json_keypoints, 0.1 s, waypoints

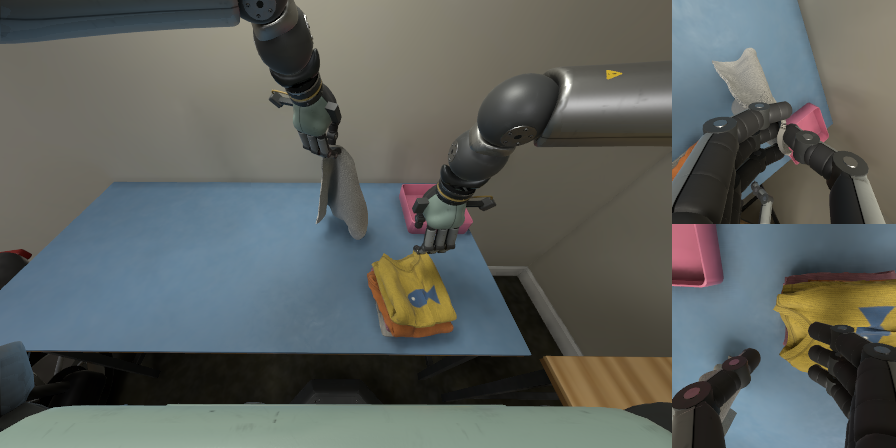R 461 -206 189, 14 1 -99, -99 -10 -14, 45, tips 0 -32 145, 23 31 146, 0 31 146, -23 30 146. L 609 14 334, 41 -24 -88, 74 -47 48, 0, tips 0 7 143, 23 -3 144, 0 -12 147, -23 -5 145. Base. Head 0 49. Camera 133 -1 602, 66 0 -75, 0 -100 0
{"right": {"points": [444.5, -207.5, 307.6, 493.0, -202.7, 193.3, 429.4, -209.0, 184.3], "thumb": [0.0, -31.6, 145.2], "index": [23.0, 30.7, 146.3], "middle": [0.0, 30.7, 146.4], "ring": [-23.0, 30.3, 146.5]}, "left": {"points": [559.0, 42.3, 439.6, 616.3, 9.2, 339.0, 601.0, 18.8, 329.2], "thumb": [0.0, 6.5, 142.9], "index": [23.0, -2.5, 143.6], "middle": [0.0, -11.6, 147.2], "ring": [-23.0, -4.7, 144.5]}, "base": [0.0, 0.0, 0.000], "head": [0.002, 0.849]}

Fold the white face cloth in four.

{"right": {"points": [444.9, -207.7, 307.4, 493.5, -202.9, 193.1, 429.7, -209.2, 184.1], "thumb": [0.0, -31.2, 145.1], "index": [23.0, 30.3, 146.3], "middle": [0.0, 30.3, 146.4], "ring": [-23.0, 29.1, 146.4]}, "left": {"points": [544.8, 76.2, 474.6, 609.5, 44.0, 378.3, 594.7, 52.1, 367.7], "thumb": [0.0, -2.6, 138.3], "index": [23.0, -3.2, 143.6], "middle": [0.0, -0.8, 143.2], "ring": [-23.0, -3.3, 144.0]}, "base": [-0.4, -0.8, -0.001], "head": [0.005, 0.850]}
